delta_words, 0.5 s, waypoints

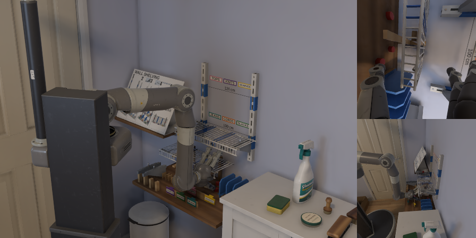R 178 1004 2018, 57 20 80, 12 -98 17, 152, tips 0 -93 176, 30 125 157, 0 91 178, -30 123 159. Base. Camera 1131, 0 34 94, 100 0 0

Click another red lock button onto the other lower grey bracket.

R right 16 down 8 away 26 tipaway 0i500501500m500500500r500503497 B500500500
